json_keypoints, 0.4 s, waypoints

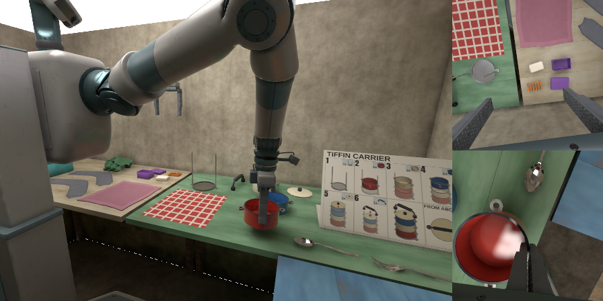R 177 -631 87, 0 0 -100, -98 -19 0, 4. L 580 -51 388, 0 0 -100, 0 100 0, 128. Base. Camera -420 -688 437, 93 28 -22, 29 -96 2
{"right": {"points": [176.7, -631.1, 207.3, 188.4, -628.8, 87.3, 165.2, -633.2, 87.3]}, "left": {"points": [580.0, -51.1, 508.0, 579.7, 23.2, 388.2, 579.7, -124.8, 387.8]}, "base": [0.0, 0.0, 0.000]}

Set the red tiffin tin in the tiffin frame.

{"right": {"points": [176.0, -630.8, 237.2, 186.3, -628.6, 117.2, 166.6, -632.2, 117.1]}, "left": {"points": [580.5, -51.0, 507.2, 580.3, 23.1, 387.3, 580.4, -124.9, 387.2]}}
